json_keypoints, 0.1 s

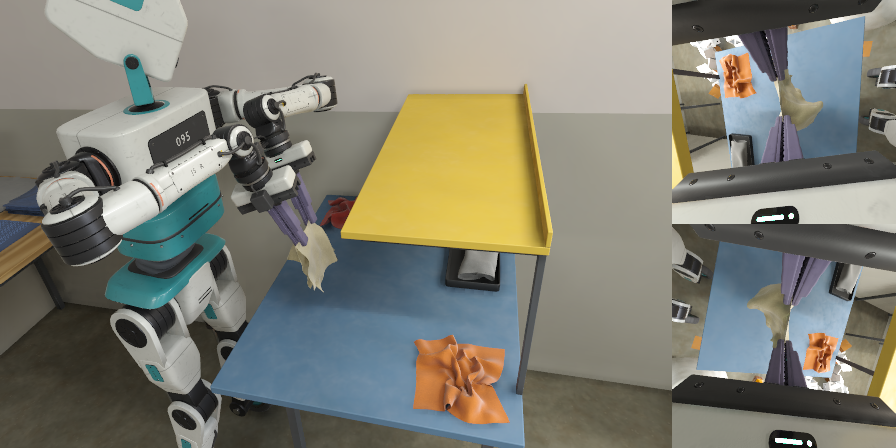R 453 -68 287, 30 23 -93, 92 19 34, 2. L 435 20 287, 36 -8 -93, -92 -19 -34, 2. Base. Camera 887 -815 841, -36 77 -52, 92 37 -9
{"right": {"points": [417.3, -95.4, 398.7, 442.6, -70.0, 283.7, 463.1, -65.8, 291.3]}, "left": {"points": [392.0, 29.4, 398.9, 424.5, 17.5, 283.5, 445.1, 21.8, 291.0]}, "base": [0.0, 0.0, 0.000]}

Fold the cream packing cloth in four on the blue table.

{"right": {"points": [417.4, -95.7, 398.2, 443.9, -70.5, 283.5, 462.3, -66.6, 290.3]}, "left": {"points": [392.3, 30.1, 398.1, 423.7, 18.3, 282.3, 446.3, 23.1, 290.5]}, "base": [0.1, -0.1, 0.000]}
